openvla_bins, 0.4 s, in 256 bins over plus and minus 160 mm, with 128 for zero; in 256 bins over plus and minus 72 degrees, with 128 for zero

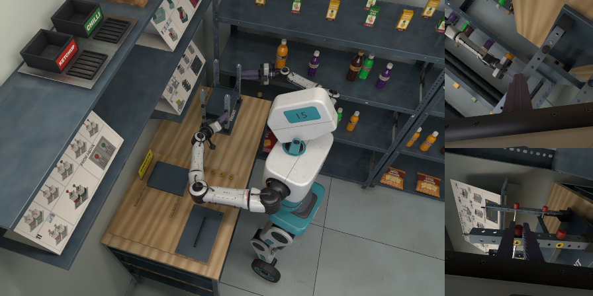R 104 -426 2092, -99 2 10, 9 57 82, 17. L 18 -178 1935, 53 -53 66, -67 22 71, 0. Base. Camera 1727, -1 -55 -83

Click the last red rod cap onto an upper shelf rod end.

130 122 132 128 128 128 0 124 139 121 128 128 128 1 128 128 128
